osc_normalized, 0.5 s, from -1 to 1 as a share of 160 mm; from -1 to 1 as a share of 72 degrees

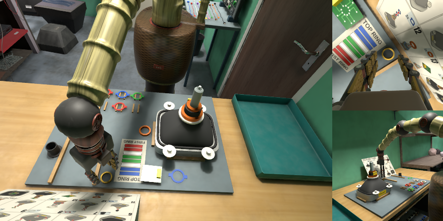R 841 -74 837, -1 1 -100, 90 -44 -1, 52. Base. Camera 1040 96 1400, -66 -1 -75, -13 99 10

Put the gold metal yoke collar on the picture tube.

[-0.001, -0.013, -0.039, -0.004, 0.000, 0.035, 0.21, 0.000, 0.000, 0.000]
